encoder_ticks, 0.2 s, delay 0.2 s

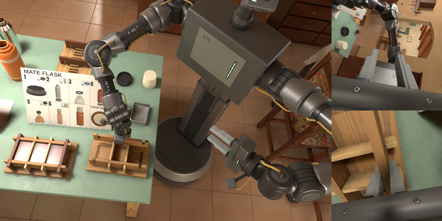R joints 76 17 -111 87 -64 -12 33, 493 -141 91, 0 0 -100, -80 -60 0, 12. L joints -43 116 42 119 7 48 -2, 430 194 598, -9 -97 -24, -15 -23 96, 32. Torso joints 894. Camera 836 235 1286, -45 -24 -86, -67 73 14
2914,2237,787,3035,1314,1915,2421,12,1558,3366,2527,3401,2131,2599,2028,32,894

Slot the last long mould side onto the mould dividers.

2901,2233,783,3019,1326,1909,2409,0,1558,3366,2526,3401,2131,2599,2028,32,894
